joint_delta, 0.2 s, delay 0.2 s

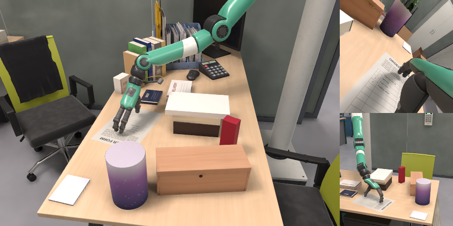R joints -26 37 41 27 -48 -64, 711 389 759, 19 -6 -98, 29 96 0, 119, tips 21 -25 145, 30 137 149, 6 137 150. Camera 430 1356 1452, 8 -83 -55, -100 -10 0

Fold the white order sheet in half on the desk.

R500511462511524483499t500512505i500495501m500498501
